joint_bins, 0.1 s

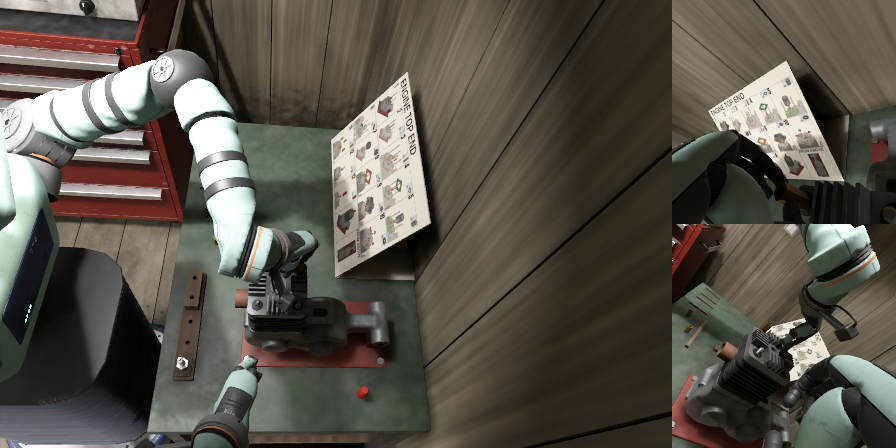R joints 70 80 -28 112 138 -79 5, 475 -185 1081, 7 20 -98, 36 91 21, 14, tips 14 20 91, 14 58 92, 6 36 62. L joints 132 34 -98 87 130 -119 161, 552 38 1044, 3 3 -100, -68 -73 -5, 6, tips 14 -26 90, 15 -51 92, 6 -37 62. Torso joints 179. Base. Camera 512 -331 1797, 12 51 -85, 99 -2 13

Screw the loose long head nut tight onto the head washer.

129 128 128 128 128 128 128 44 128 128 128 128 128 128 128 128 128 141 108 95 101 170 127 139 22 128 127 128 127 126 128 128 128 128 128 128 128 128
